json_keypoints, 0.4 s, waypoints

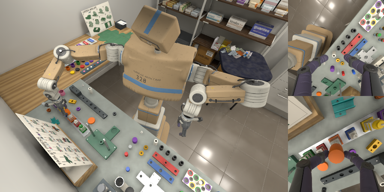R 348 -562 128, 0 0 -100, -77 -63 0, 31, tips 0 -23 146, 0 24 146. L 286 244 301, 1 0 -100, 93 36 1, 37, tips 0 27 146, 0 -27 147. Base. Camera 697 133 1081, -58 -17 -80, -33 94 4
{"right": {"points": [348.0, -561.9, 247.8, 367.5, -545.4, 127.7, 328.0, -577.7, 127.8], "thumb": [0.0, -23.3, 146.1], "index": [0.0, 24.4, 146.3]}, "left": {"points": [285.1, 243.6, 421.2, 312.4, 254.4, 301.4, 259.0, 233.6, 301.1], "thumb": [0.0, 27.2, 146.0], "index": [0.0, -26.7, 146.7]}, "base": [0.0, 0.0, 0.000]}

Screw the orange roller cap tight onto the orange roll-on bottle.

{"right": {"points": [349.4, -561.4, 216.2, 363.2, -549.5, 96.2, 335.0, -572.6, 96.2], "thumb": [0.0, -12.8, 143.1], "index": [0.0, 9.4, 141.7]}, "left": {"points": [285.4, 243.7, 421.2, 312.8, 254.3, 301.4, 259.2, 233.5, 301.1], "thumb": [0.0, 26.6, 145.9], "index": [0.0, -26.7, 146.6]}, "base": [0.1, 0.1, 0.000]}
